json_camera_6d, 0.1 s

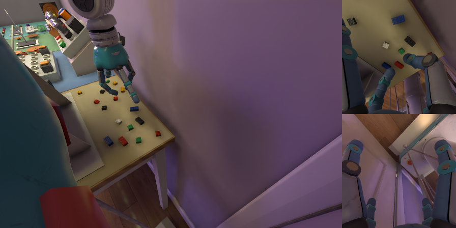R 185 516 216, -1 71 70, -68 -52 52, 126, tips 0 -73 123, 72 0 123, 0 72 123, -72 0 123. L -147 -74 433, 4 73 68, 76 -46 45, 23, tips 0 18 123, 92 0 112, 0 -18 123, -92 0 112. Base. Head 47 45. Camera 1188, 0 -71 -71
{"right": {"position": [0.185, 0.516, 0.216], "rotation": [-0.730, 0.476, -0.491, -0.683, -0.515, 0.517], "gripper": 0.126, "thumb": [0.000, -0.073, 0.123], "index": [0.072, 0.000, 0.123], "middle": [0.000, 0.072, 0.123], "ring": [-0.072, 0.000, 0.123]}, "left": {"position": [-0.147, -0.074, 0.433], "rotation": [-0.646, -0.497, 0.579, 0.762, -0.461, 0.454], "gripper": 0.023, "thumb": [0.000, 0.018, 0.123], "index": [0.092, 0.000, 0.112], "middle": [0.000, -0.018, 0.123], "ring": [-0.092, 0.000, 0.112]}, "base": [0.000, 0.000, 0.000], "head": [0.820, 0.785]}

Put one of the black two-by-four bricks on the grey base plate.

{"right": {"position": [0.185, 0.516, 0.216], "rotation": [-0.730, 0.476, -0.491, -0.683, -0.515, 0.517], "gripper": 0.126, "thumb": [0.000, -0.073, 0.123], "index": [0.072, 0.000, 0.123], "middle": [0.000, 0.072, 0.123], "ring": [-0.072, 0.000, 0.123]}, "left": {"position": [-0.125, -0.034, 0.457], "rotation": [-0.697, -0.463, 0.548, 0.715, -0.499, 0.489], "gripper": 0.023, "thumb": [0.000, 0.018, 0.123], "index": [0.098, 0.000, 0.107], "middle": [0.000, -0.019, 0.123], "ring": [-0.098, 0.000, 0.107]}, "base": [0.000, 0.000, 0.000], "head": [0.818, 0.784]}
